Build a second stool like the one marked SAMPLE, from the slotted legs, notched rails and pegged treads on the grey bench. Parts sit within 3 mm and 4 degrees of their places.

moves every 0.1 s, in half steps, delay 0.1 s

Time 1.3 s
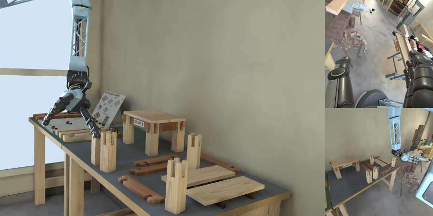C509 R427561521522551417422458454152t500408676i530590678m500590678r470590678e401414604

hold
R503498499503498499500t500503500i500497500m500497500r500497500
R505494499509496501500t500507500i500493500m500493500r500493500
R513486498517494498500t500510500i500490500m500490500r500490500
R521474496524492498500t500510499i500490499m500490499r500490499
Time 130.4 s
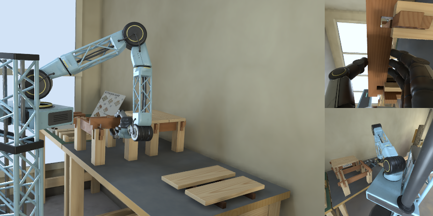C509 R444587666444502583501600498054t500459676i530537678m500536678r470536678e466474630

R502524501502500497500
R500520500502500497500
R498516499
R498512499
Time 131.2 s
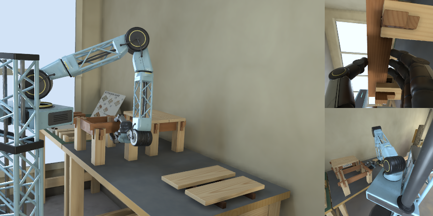C509 R444594666445502584504600500054t500459676i530537678m500536678r470536678e470479629

R500510500
hold
hold
hold
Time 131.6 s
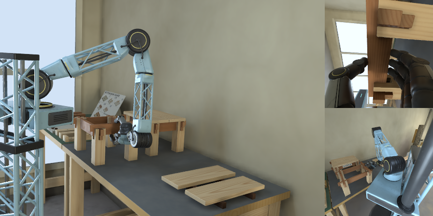C509 R444595666445502584503600499054t500459676i530536678m500536678r470536678e470481629

R500508500499500502500
R500516500498500503500
R500522500
R500522500499500502500e509524508
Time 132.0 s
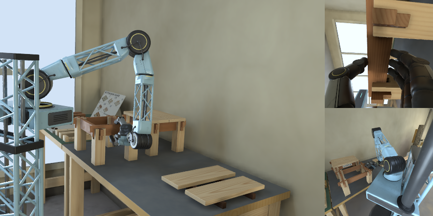C509 R444597666445502583501600498054t500459676i530536678m500536678r470536678e471483629

R500518500
R500514500
hold
hold
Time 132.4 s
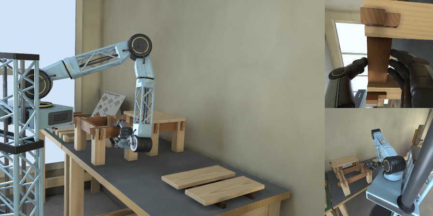C509 R444601666445502583501600498054t500459676i530536678m500536678r470536678e473487630

R500502500t500522495i500489498m500488498r500488498
Rt500508498i500496499m500496499r500496499
Rt500499500i500501500m500501500r500501500
hold
Ri500501500m500501500r500501500
Rt500501500i500501500m500501500r500501500
Rt500498500i500503500m500503500r500503500
Rt500494500i500508500m500508500r500508500
Rt500490500i500511500m500511500r500511500
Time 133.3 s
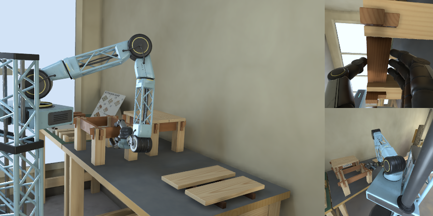C509 R444601666445502583501600498059t500456676i530538678m500538678r470538678e473487630

Rt500487500i500512500m500513500r500513500
Rt500488500i500512500m500512500r500513500
Rt500489500i500512500m500512500r500512500
Rt500489500i500512500m500512500r500512500
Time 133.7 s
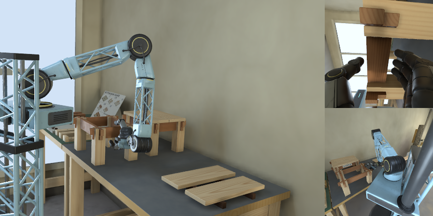C509 R444601666445502583501600498084t500444676i530551678m500551678r470551678e473487630

Rt500489500i500512500m500512500r500512500
Rt500488500i500512500m500512500r500512500
Rt500487500i500512500m500512500r500511500
Rt500487500i500512500m500511500r500511500
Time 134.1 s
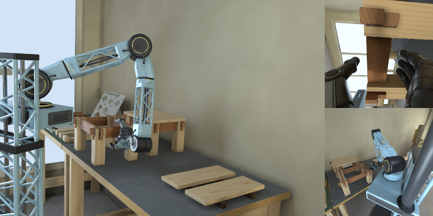C509 R444601666445502583501600498114t500430676i530567678m500568678r470568678e473487630

Rt500487500i500511500m500511500r500511500
Rt500490500i500510500m500510500r500511500
Rt500493500
Rt500497500
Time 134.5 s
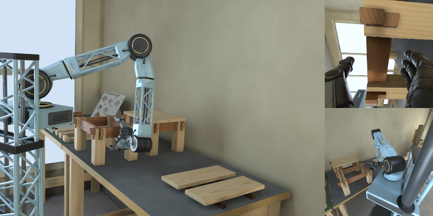C509 R444601666445502583501600498139t500417676i530580678m500580678r470580678e473487630

Ri500501500
hold
hold
R501500498
R508500486
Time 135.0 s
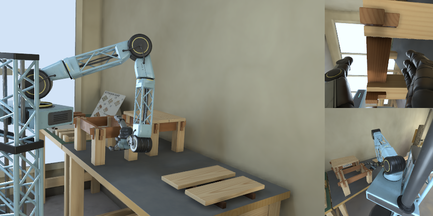C509 R444601666445502583501600498146t500414676i530583678m500583678r470584678e473487630

R520498470498500499500
R541496450493498496500
R561492439485496489500
R586484428473494482500e476446493
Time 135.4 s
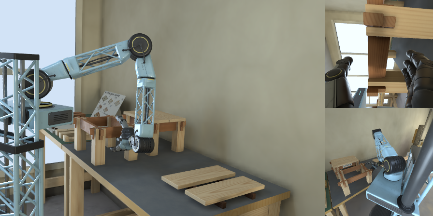C509 R448601661445504583502600496146t500414676i530583678m500583678r470584678e473486627

R604478424466492475500e465432505
R617474427458490473500e460430514
R621476432456490472500e461440519
R625478436456492472500e465452524
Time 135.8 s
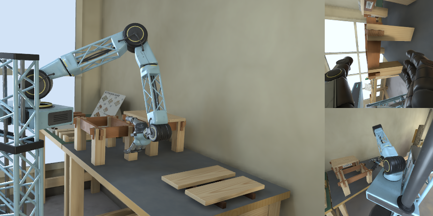C509 R467598646443530577517595475146t500414676i530583678m500583678r470584678e468474627

R625482441456494472500e470466527
R627484445455496474500e476476530
R629488450453496473500e481486533
R629494453454498471500e486498536
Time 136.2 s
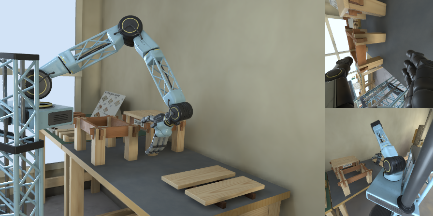C509 R492595633448561560535579450146t500414676i530583678m500583678r470584678e462467631

R629502453456498468500e491508539
R629512453456500468500e497518540
R627520456456502465500e500524544
R623536456457502463500e503534546
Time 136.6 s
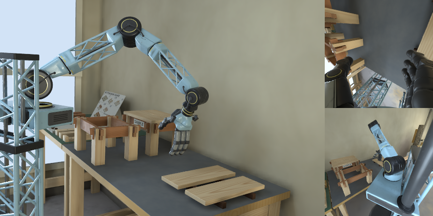C509 R518595623462585538548553430146t500414676i530583678m500583678r470584678e461469638

R617548457459502460500e505542547
R609566457462500462500e511554545
R596580459467500462500e514562543
R570588467473500470500
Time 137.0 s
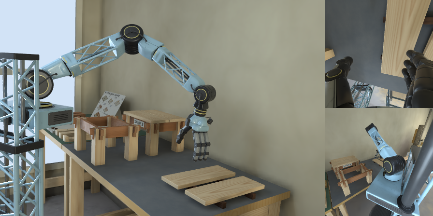C509 R542604613485598513556519420146t500414676i530583678m500583678r470584678e463478646

R545582478481500477500
R522562490490500485500
R507542495
R501522498
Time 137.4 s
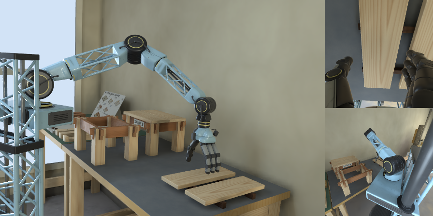C509 R554619608499600500558500418146t500414676i530583678m500583678r470584678e466489650

hold
hold
hold
hold
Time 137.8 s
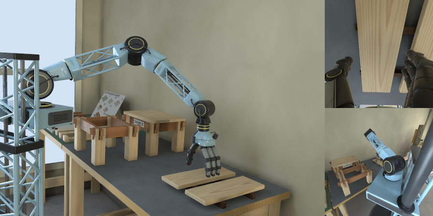C509 R554622608501600500558499418146t500414676i530583678m500583678r470584678e467490650

hold
R500512500
R498524499
R498538499
R500540500498502499500
